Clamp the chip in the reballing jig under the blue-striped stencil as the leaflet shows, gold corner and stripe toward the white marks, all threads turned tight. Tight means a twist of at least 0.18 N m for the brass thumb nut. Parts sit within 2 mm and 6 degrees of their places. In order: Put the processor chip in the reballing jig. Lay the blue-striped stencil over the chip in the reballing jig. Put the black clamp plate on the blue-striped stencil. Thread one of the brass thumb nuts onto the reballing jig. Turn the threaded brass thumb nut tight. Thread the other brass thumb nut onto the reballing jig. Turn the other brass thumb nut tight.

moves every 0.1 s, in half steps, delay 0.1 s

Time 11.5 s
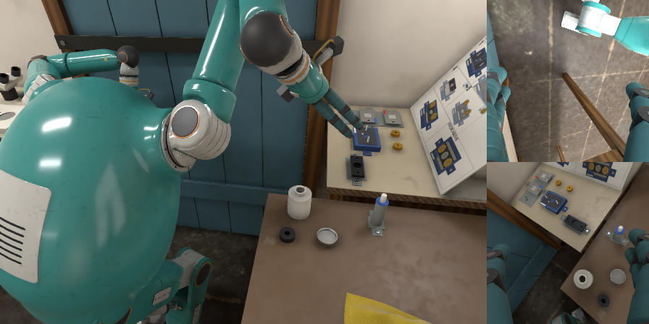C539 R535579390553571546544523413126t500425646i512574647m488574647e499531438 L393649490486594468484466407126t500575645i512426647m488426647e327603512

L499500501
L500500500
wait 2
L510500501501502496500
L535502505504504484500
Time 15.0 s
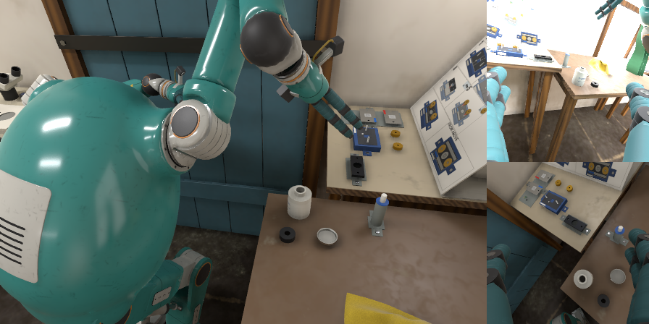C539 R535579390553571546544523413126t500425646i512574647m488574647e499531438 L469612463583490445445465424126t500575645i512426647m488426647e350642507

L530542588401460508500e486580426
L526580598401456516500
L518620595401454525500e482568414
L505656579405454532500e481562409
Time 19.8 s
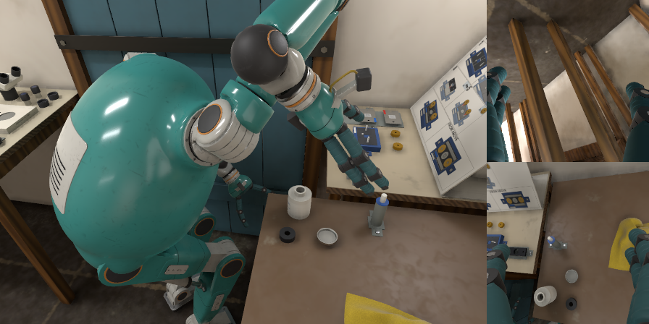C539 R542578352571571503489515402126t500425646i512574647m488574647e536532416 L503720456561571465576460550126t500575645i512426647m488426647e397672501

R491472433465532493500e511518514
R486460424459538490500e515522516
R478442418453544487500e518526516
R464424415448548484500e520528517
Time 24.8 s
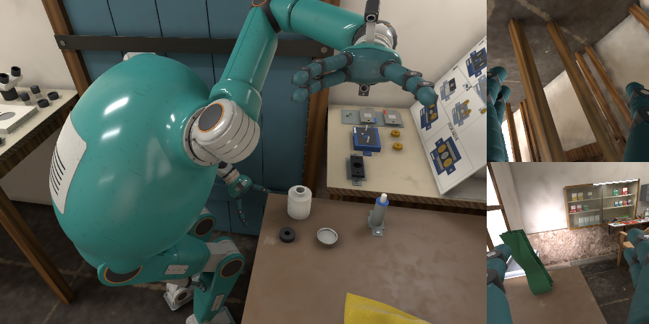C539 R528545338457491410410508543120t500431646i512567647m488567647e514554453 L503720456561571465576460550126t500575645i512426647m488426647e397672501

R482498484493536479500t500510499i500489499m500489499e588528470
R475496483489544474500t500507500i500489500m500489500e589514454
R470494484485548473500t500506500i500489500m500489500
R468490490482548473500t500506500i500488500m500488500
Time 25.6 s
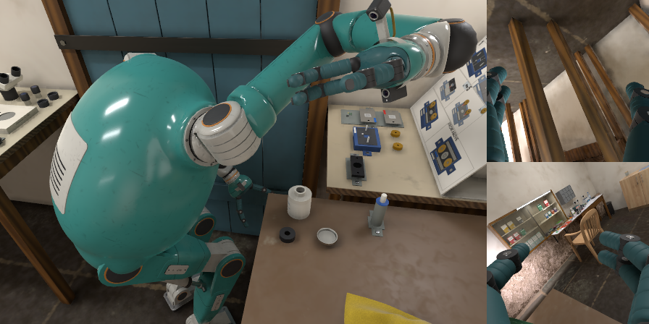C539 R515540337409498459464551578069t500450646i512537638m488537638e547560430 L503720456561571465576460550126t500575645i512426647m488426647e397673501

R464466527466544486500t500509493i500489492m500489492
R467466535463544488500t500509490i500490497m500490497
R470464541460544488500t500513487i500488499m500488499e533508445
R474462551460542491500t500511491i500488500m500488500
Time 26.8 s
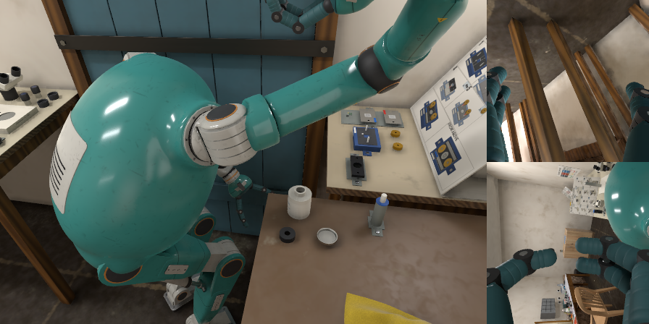C539 R506522381412516544520598503017t500481630i512515630m488515630e564571401 L503720456561571465576460550126t500575645i512426647m488426647e397672501

R519504599460540505500t500504497i500496498m500496498e519540431
R523512598462540504500t500501499i500499500m500499500e515538424
R529520595463538503500t500504499i500498500m500498500e510528425
R532526592466538503500t500500501i500502501m500502501e505522428
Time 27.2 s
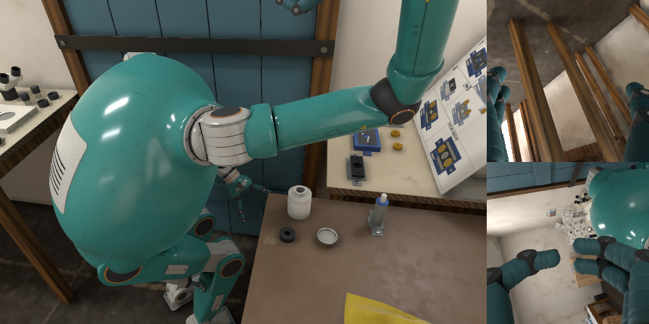C539 R511525402426530560513594470012t500484628i512513630m488513630e567579386 L503720456561571465576460550126t500575645i512426647m488426647e397672501

R535532589467538501500e500512441
R538538587467536501500t500499501e498506438
R540544581469536500500e495502449
R543552575470536498500
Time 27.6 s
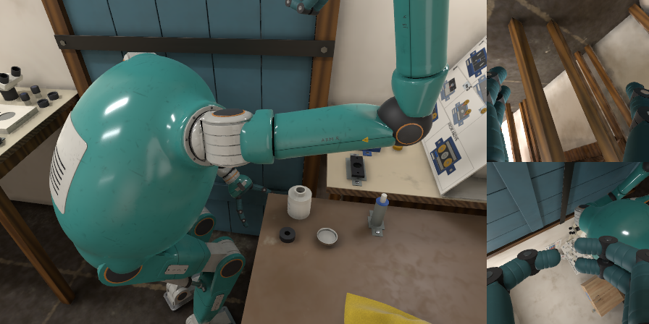C539 R520534421443546568501584445014t500484629i512515630m488515630e566580374 L503720456561571465576460550126t500575645i512426647m488426647e397672501

R543556572472536497500e493498470
R546560570472534497500e490492459
R546564564472534494500e493492473
R548568557473534493500
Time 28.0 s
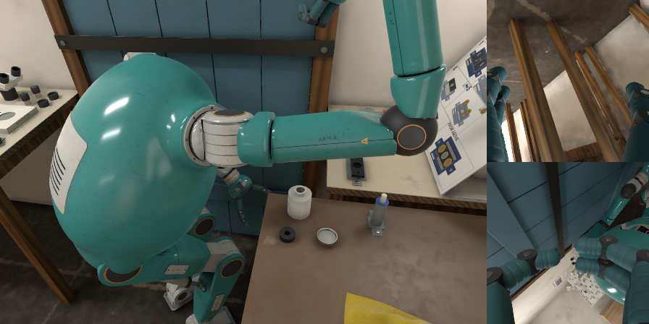C539 R530548435462562568487570430014t500484629i512515630m488515630e565580368 L503720456561571465576460550126t500575645i512426647m488426647e397672501

R546570553475532491500
R548574548475530488500
R548578543476530487500e497494494
R546582539477530486500e494490486
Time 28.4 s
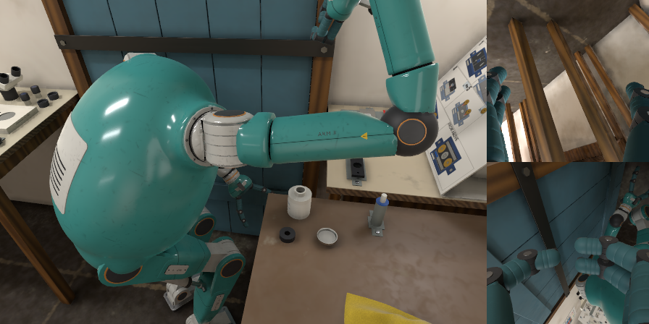C539 R541564446482577561475557422014t500484629i512515630m488515630e565579367 L503720456561571465576460551126t500575645i512426647m488426647e397672501

R548584534476530484500e499496496
R548584529477528483500e503506506
R548586526479524479500e504510510
R547590522479522476500
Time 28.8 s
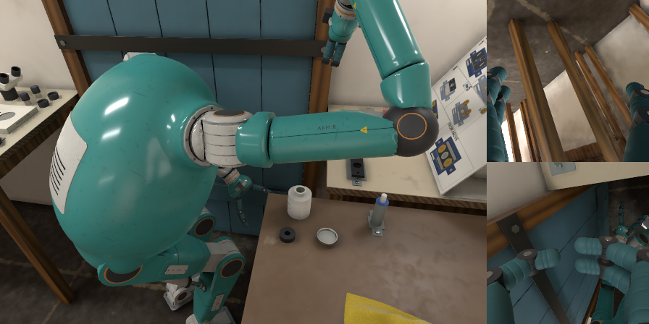C539 R552583452504587549466547419014t500484629i512515630m488515630e565580368 L503720456561571465577460550126t500575645i512426647m488426647e397672501

R542588517479522473500
R538584513482518473500
R532576510485514473500
R524560507489508477500e501504507
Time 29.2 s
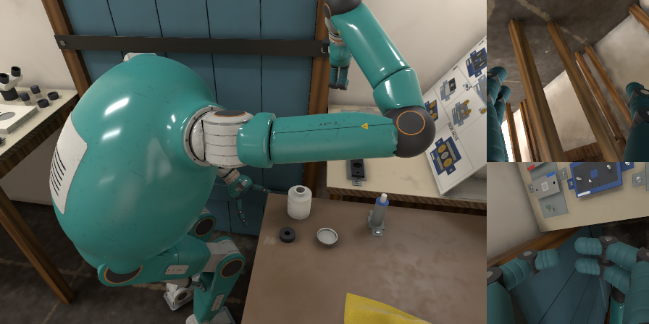C539 R561601454527590535464543417014t500484629i512515630m488515630e566584371 L503720456561571465576460550126t500575645i512426647m488426647e397673501

R516540504493504484500e499492496
R508520500497502491500e497490494
hold
hold
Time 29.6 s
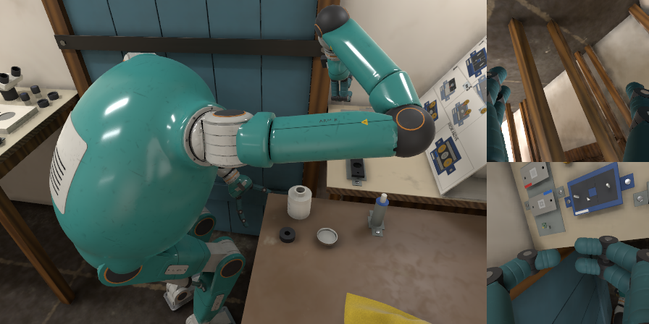C539 R564607455535588531465543417014t500484629i512515630m488515630e566582371 L503720456561571465576460550126t500575645i512426647m488426647e397672501

R499498501500500500500
R501502504
R510516516494500506500
R518532530489500511500
R527546544484500518500
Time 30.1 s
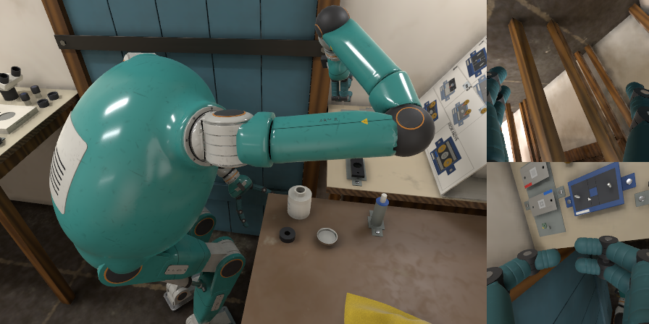C539 R565609457532590529464540415014t500484629i512515630m488515630e567584375 L503720456561571465576460550126t500575645i512426647m488426647e397672501

R531556554481500521500
R535562558479500524500
R535562558479500524500
R534562557480500522500e494508579
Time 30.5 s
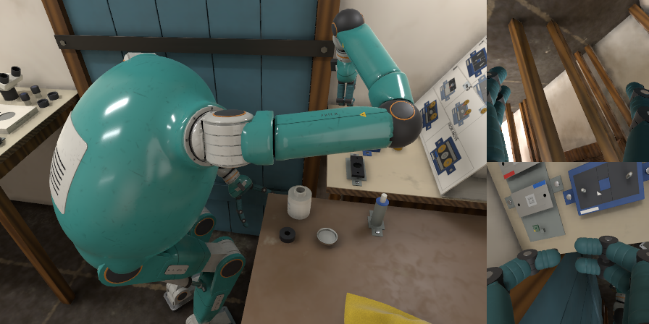C539 R571621468516598515459520411014t500484629i512515630m488515630e568590391 L503720456561572465576460550126t500575645i512426647m488426647e397672501

R532558555480500520500e488498576
R528546545484500515500e487500569
R520536534490500513500
R510518518
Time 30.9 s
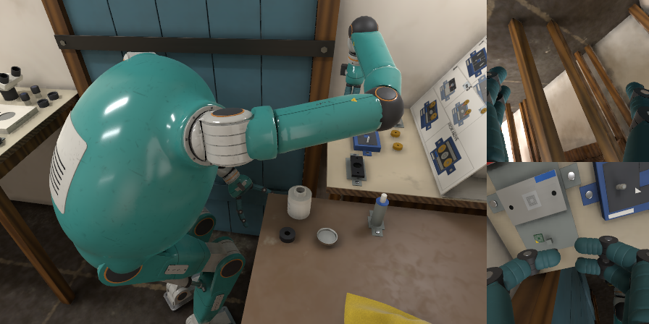C539 R577632478501600501458501409014t500484629i512515630m488515630e565590407 L503720456560571465577460550126t500575645i512426647m488426647e397672501

R503504506
hold
hold
hold
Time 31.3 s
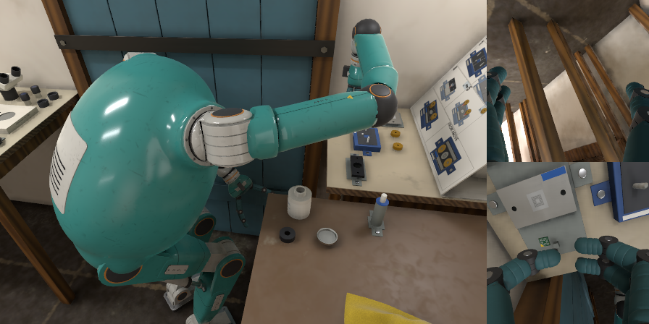C539 R578634480500600500458500409014t500484629i512515630m488515630e565590407 L503720456561571465576460550126t500575645i512426647m488426647e397672501

R506508503
R511518509
R517528514497498500500
R517532517
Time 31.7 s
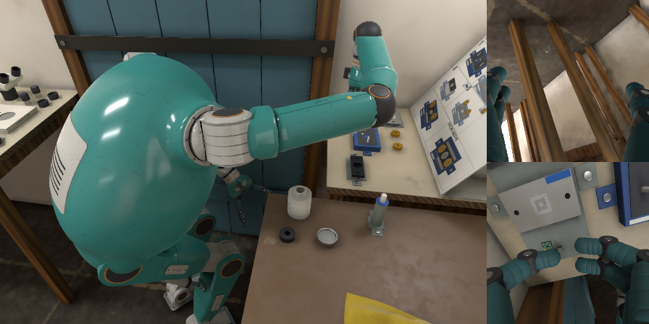C539 R580637482500600500458500409014t500484629i512515630m488515630e564592409 L503720456561571465576460550126t500575645i512426647m488426647e397672501

R511534511500498500500
R506534503
R500528500
R499520501
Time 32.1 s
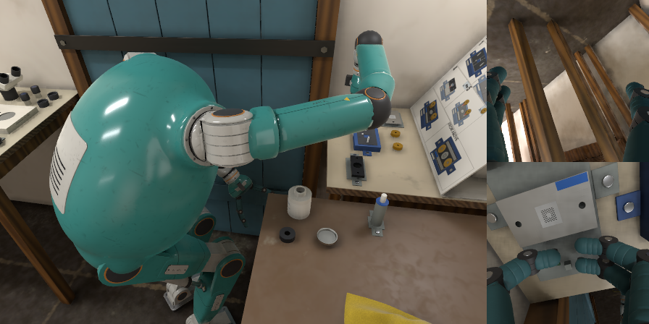C539 R581644483500600500459499409014t500484629i512515630m488515630e564595411 L503720456561571465576460550126t500575645i512426647m488426647e397672501

R500510500
hold
hold
R500502500
Ri500501501
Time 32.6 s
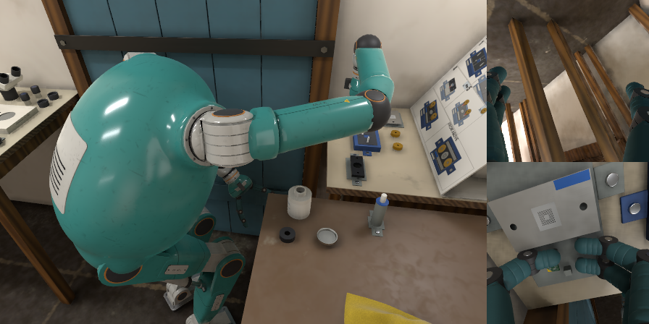C539 R581645483500600500459500409014t500484629i512515630m488515630e564596411 L503720456561571465576460550126t500575645i512426647m488426647e397672501

hold
R496502501
R493502504m500501501
R489502506
R489502506
R489502506
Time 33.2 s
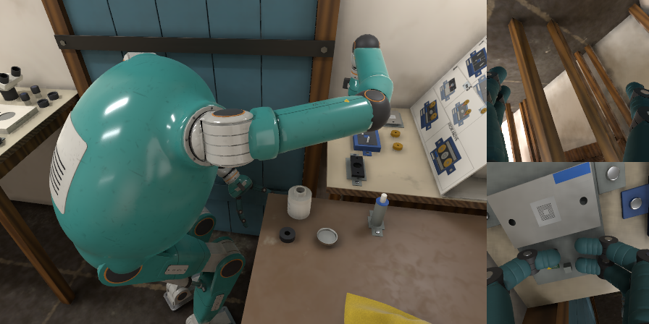C539 R580645484500600500459500409014t500484629i512515630m488515630e564596411 L503720456561571465576460550126t500575645i512426647m488426647e397672501

R486502506
R486502506
R487502507i500501501
R490496504m500501501
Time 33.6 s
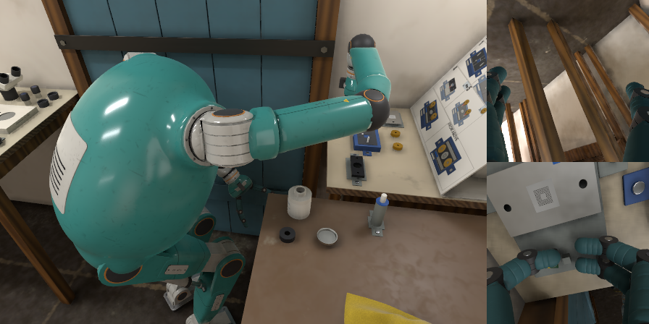C539 R577645485500600500459500409014t500484629i512515630m488515630e564596412 L503720456561571465576460550126t500575645i512426647m488426647e397672501

R496484499500504500500
R499478499500518500500
R500486503500540500500
R501496507500556500500m500500499
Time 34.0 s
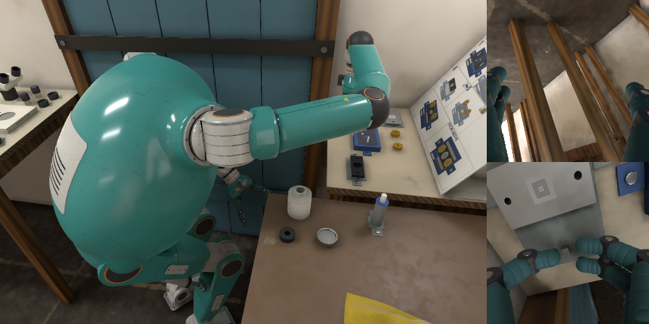C539 R576642485500600500450500413015t500484629i512515631m488516631e564594412 L503720456561571465576460550126t500575645i512426647m488426647e397672501

R500498508501562501500i500500499
R500498508501562501500
R500500506500560500500
R499500504499560501500
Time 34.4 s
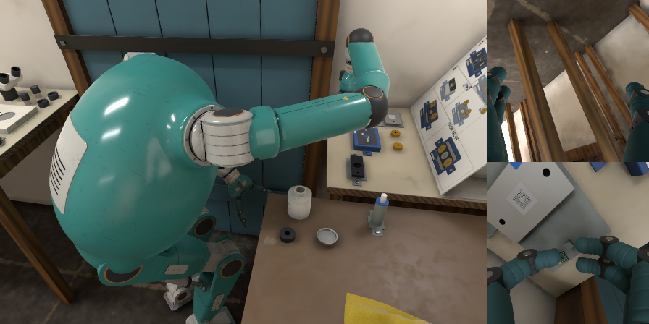C539 R576642487500600500417500444015t500484629i512515630m488515630e563595414 L503720456561571465576460550126t500575645i512426647m488426647e397672501

R499498501499562501500
R499498501500562500500
R500500503500562500500
R500500503500562500500
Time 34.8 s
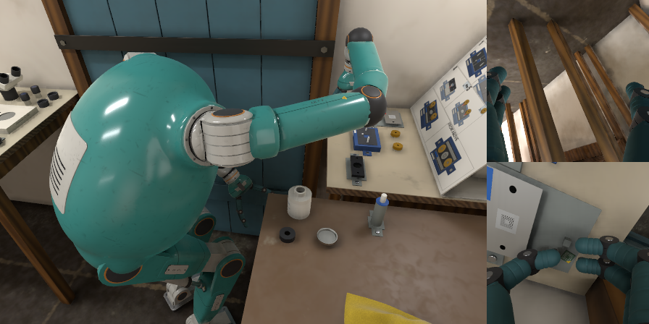C539 R576642487500600500401500486015t500484629i512515630m488515630e563595415 L503720456561571465576460550126t500575645i512426647m488426647e397672501

R499500501500560500500
R497498506501560501500
R500498511501562501500
R503500517499560501500
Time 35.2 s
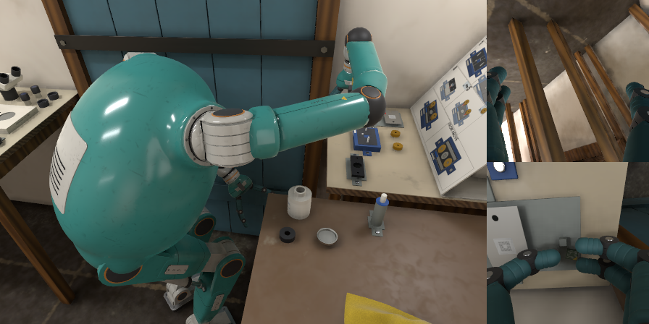C539 R576641488500600500405500531015t500484629i512515630m488515630e562595416 L503720456561571465576460550126t500575645i512426647m488426647e397672501

R503500520499556501500
R503500514500544500500
R500498508
Ri500501501
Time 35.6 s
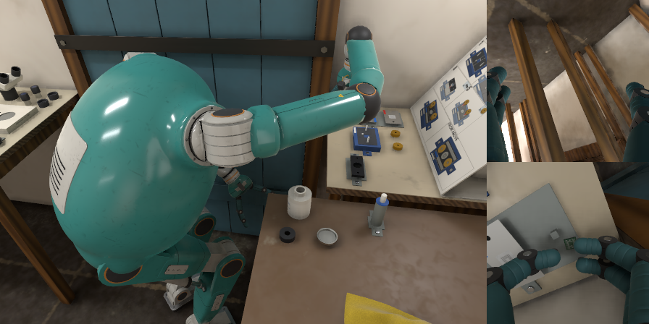C539 R576641491500600500422500563014t500484629i512514630m488515630e561595419 L503720456561571465577460550126t500575645i512426647m488426647e397672501

R499498501500500500500
hold
hold
R497502503500510500500i500502500
R496506504500520500500
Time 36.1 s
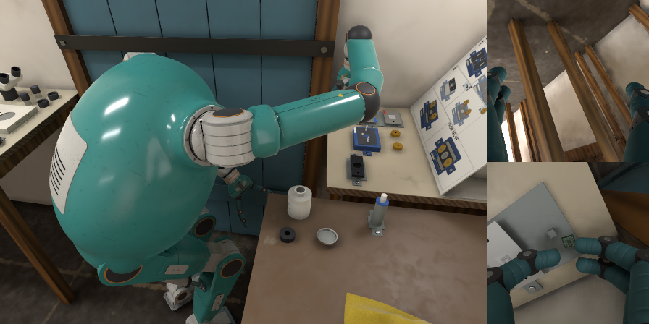C539 R576641492499600500425500566014t500484629i512514631m488515630e561595419 L503720456561571465576460550126t500575645i512426647m488426647e397672501

R497514503499516499500
R499518501
R499514501
hold
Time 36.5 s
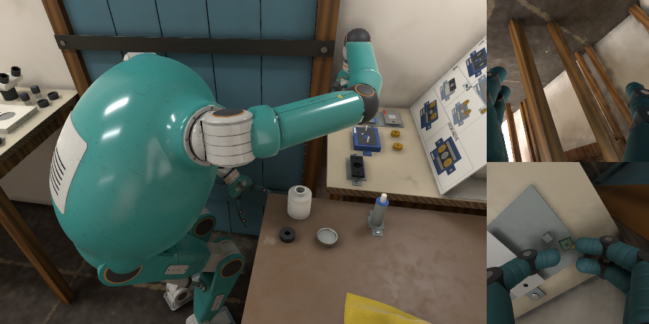C539 R576644492500600500430500571015t500484629i512515631m488515630e560596420 L503720456561571465576460550126t500575645i512426647m488426647e397672501

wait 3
R497504500
R499506501i500501501
R499508501
R499508499
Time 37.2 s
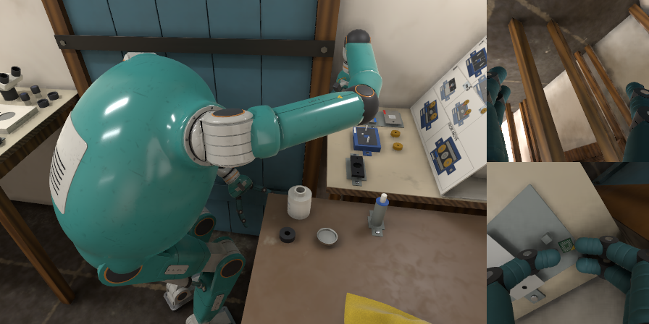C539 R576645492500600500430500571015t500484629i512515631m488515630e560597420 L503720456561571465576460550126t500575645i512426647m488426647e397672501

R499506499
hold
hold
R500500500
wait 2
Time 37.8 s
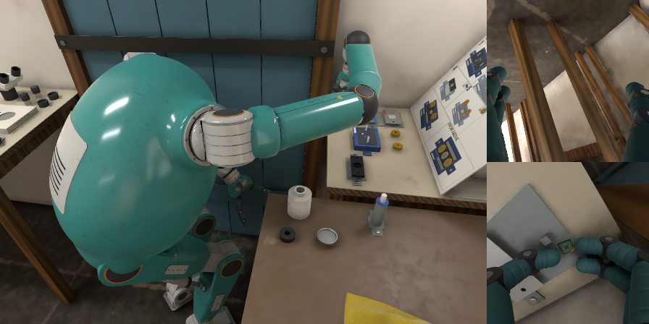C539 R576645492500600500429500571014t500484629i512515630m488515630e560597420 L503720456561571465576460550126t500575645i512426647m488426647e397672501

Ri500500499
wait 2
R497500500t500505500i500496500m500495500
hold
Ri500496500
Rt500499500i500500501m500495500
R500502500m500495500
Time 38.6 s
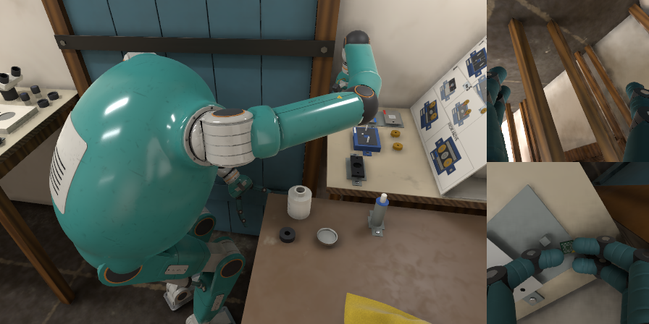C539 R576645492500600499429500571007t500487630i512513631m488511630e560597420 L503720456561571465576460550126t500575645i512426647m488426647e397672501

hold
Ri500499499m500501500
Rt500503499i500497499m500500499
R500502500t500504498i500496498m500499499
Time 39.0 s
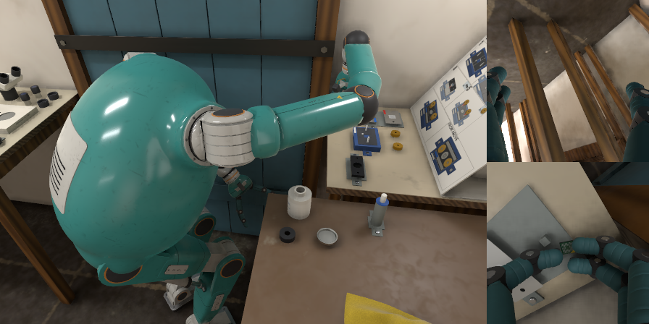C539 R576645492500600499429500571007t500486629i512512631m488508630e560597420 L503720456561571465576460550126t500575645i512426647m488426647e397672501

Rt500503499i500498499
R500502500i500497499m500499500
hold
hold
R500504500t500503499i500496499m500499500
hold
R500502500
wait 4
R500482500500496500500
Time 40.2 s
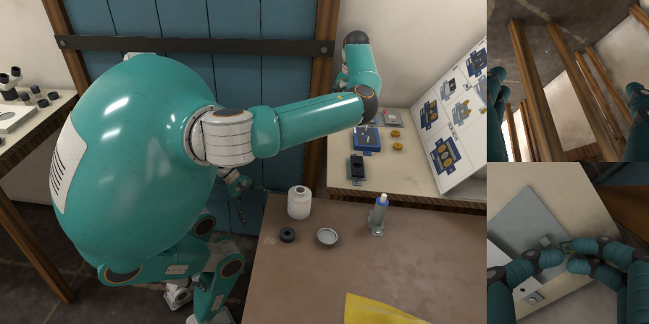C539 R576645492500600499429500571005t500487630i512512631m488506630e560597420 L503720456561571465576460550126t500575645i512426647m488426647e397672501

R501460496500492500500
R503442483503486500500t500504498i500495498m500499500
R505440465500482500500
R509456443500480500500e522470445
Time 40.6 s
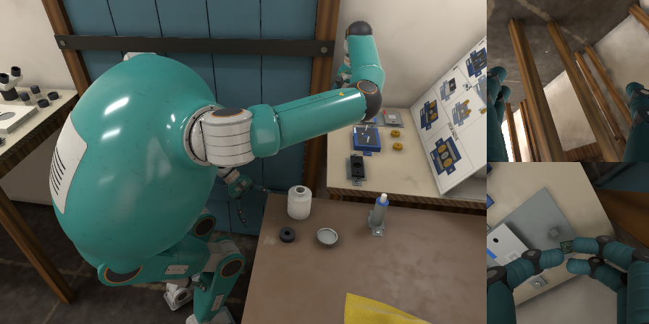C539 R577635488500600500423500564004t500488630i512512632m488505630e562592416 L503720456561571465576460550126t500575645i512426647m488426647e397672501

R510478428500480500500e526474427
R511492419500480500500e523490415
R511498419499480501500
R512500421499480501500
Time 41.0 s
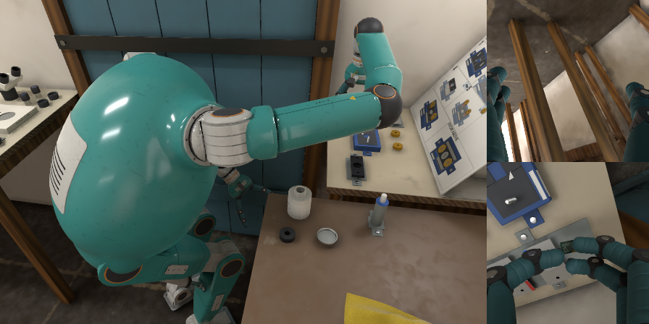C539 R579632472501600500414500551004t500488630i512512632m488505630e567589399 L503720456561571465576460550126t500575645i512426647m488426647e397672501

R511502419499480501500
R511500419500480500500i500494497
R510502425500482500500
R507512448500486500500
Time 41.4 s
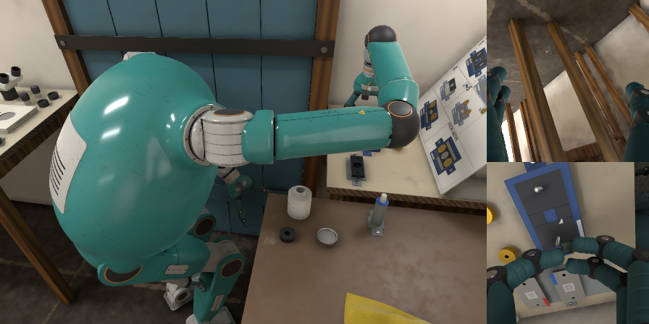C539 R581632455500600500408500538004t500488630i512512632m488505630e568589383 L503720456561571465576460550126t500575645i512426647m488426647e397672501

R506522472499492501500
R503518489499496501500
hold
hold
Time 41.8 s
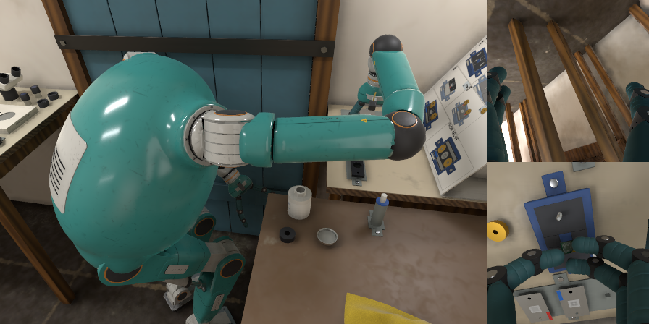C539 R581635451500600500406500534004t500488630i512512632m488505630e568591379 L503720456561571465576460550126t500575645i512426647m488426647e397672501

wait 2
R503506500500498500500
R504514501500496500500
R504520501t500503499i500493496
R501520501
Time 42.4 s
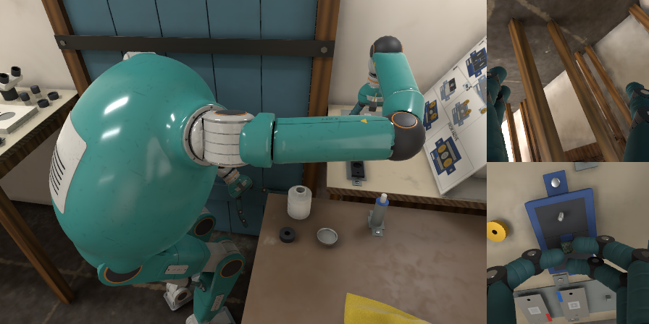C539 R582637451500600500406500533004t500488630i512512632m488505630e568592379 L503720456561571465576460550126t500575645i512426647m488426647e397672501

R500518500
R500514500
R500510500
hold
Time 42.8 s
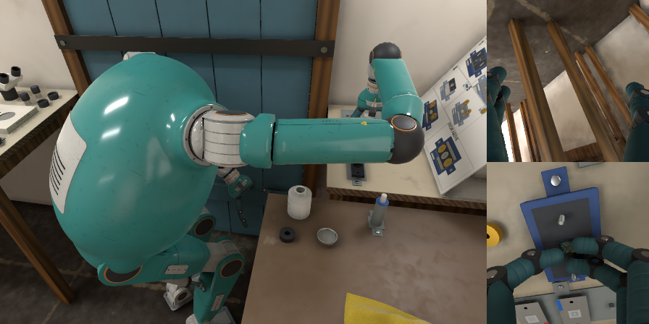C539 R582640451500600500406500533004t500487631i512512631m488505630e568593379 L503720456561571465576460550126t500575645i512426647m488426647e397672501

hold
hold
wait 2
R497500500500498500500
hold
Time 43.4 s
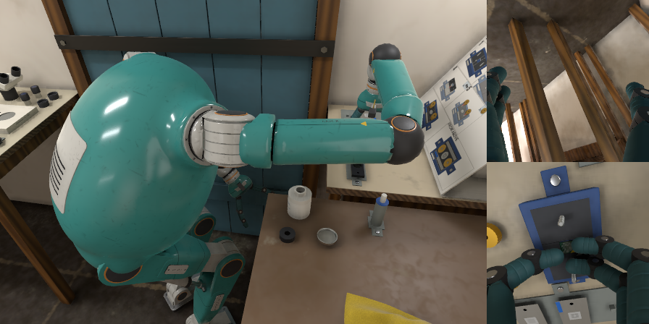C539 R582641451500600500405500532004t500487631i512512631m488505630e568593378 L503720456561571465576460550126t500575645i512426647m488426647e397672501

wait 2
Rt500502499i500497499
Rt500499500i500499500
Rt500498500i500502500m500502500
Rt500497500i500503500m500503500
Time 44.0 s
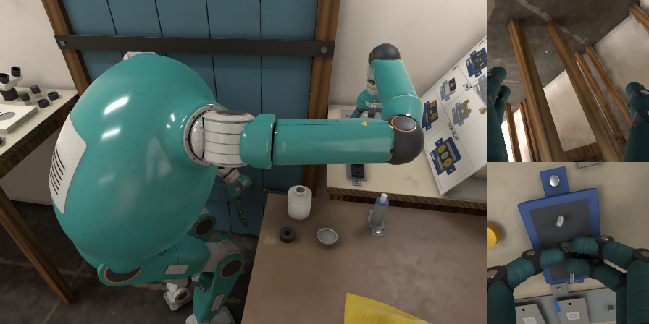C539 R582641451500600500405500532005t500487631i512512632m488505630e568593378 L503720456561571465576460550126t500575645i512426647m488426647e397672501

Rt500496500i500505500m500505500
Rt500496500i500503500
Rm500503500
hold
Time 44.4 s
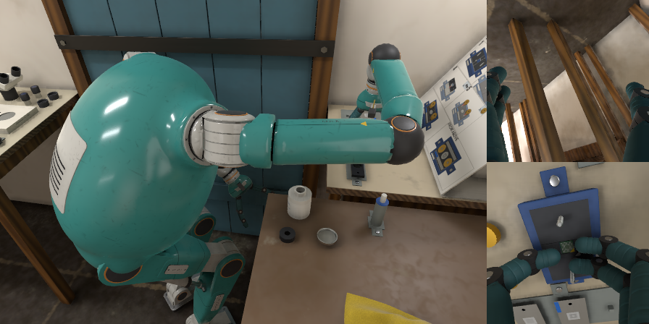C539 R582641451500600500405500532013t500483630i512516632m488509630e568593378 L503720456561571465576460550126t500575645i512426647m488426647e397672501

hold
Rt500501500m500504501
Rm500504501
Rt500502499i500499499m500504501
hold
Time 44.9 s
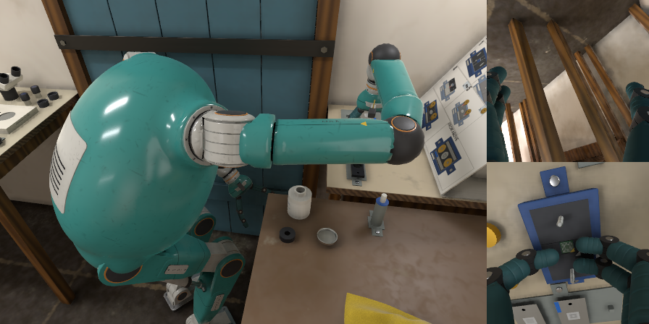C539 R582641451500600500405500532015t500483630i512515631m488514630e568593378 L503720456561571465576460550126t500575645i512426647m488426647e397672501

hold
R500480500t500492500i500508500m500509500
R501460504t500484501i500516500m500517500
R506448520500498500500t500485501i500515500
R511450540500494500500m500510500
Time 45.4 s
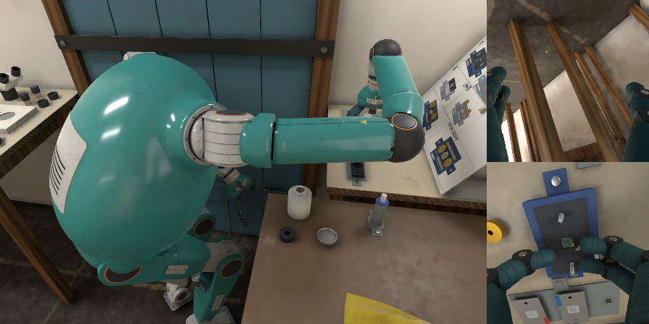C539 R582635452500600500405500532036t500473630i512525631m488525631e568590381 L503720456561571465576460550126t500575645i512426647m488426647e397672501

R521470564500492500500t500496500
R526494581500492500500
R528508591501492499500
R528512588500492497500t500500499
